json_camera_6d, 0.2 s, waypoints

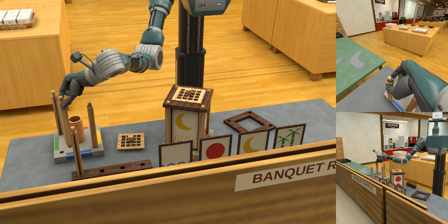R -342 -30 1131, -50 85 14, -60 -46 66, 6, tips 16 30 124, 16 58 125, 7 45 63, -11 43 56, -22 42 51. Base. Camera 800, 0 -86 -51
{"arm": {"position": [-0.342, -0.030, 1.131], "rotation": [-0.625, -0.241, -0.742, -0.600, -0.459, 0.655], "gripper": 0.006, "thumb": [0.016, 0.030, 0.124], "index": [0.016, 0.058, 0.125], "middle": [0.007, 0.045, 0.063], "ring": [-0.011, 0.043, 0.056], "little": [-0.022, 0.042, 0.051]}, "base": [0.000, 0.000, 0.000]}

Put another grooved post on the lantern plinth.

{"arm": {"position": [-0.357, -0.033, 1.138], "rotation": [-0.702, -0.296, -0.648, -0.460, -0.506, 0.730], "gripper": 0.000, "thumb": [0.018, 0.057, 0.113], "index": [0.021, 0.033, 0.113], "middle": [0.006, 0.045, 0.063], "ring": [-0.011, 0.043, 0.056], "little": [-0.021, 0.041, 0.051]}, "base": [0.000, 0.000, 0.000]}
